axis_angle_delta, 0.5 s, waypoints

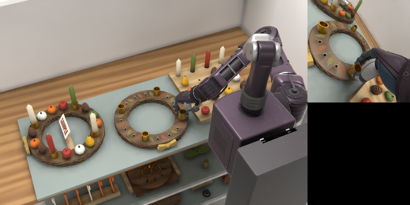R 396 17 946, 0 0 -100, 86 50 0, 22, tips 13 22 104, 20 55 105, 5 56 105, -8 36 47, -18 35 43. Base. Camera -514 516 2074, 64 -27 -72, -40 -92 -1

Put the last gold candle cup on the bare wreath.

position: 0.1 0.1 -0.9; gripper: 0.7; thumb: 0.3 2.1 -0.7; index: -0.2 -1.2 -0.4; middle: 0.0 -1.0 -0.4; ring: 0.0 -0.1 0.0; little: 0.0 0.0 0.0
base: 0.0 0.0 0.0
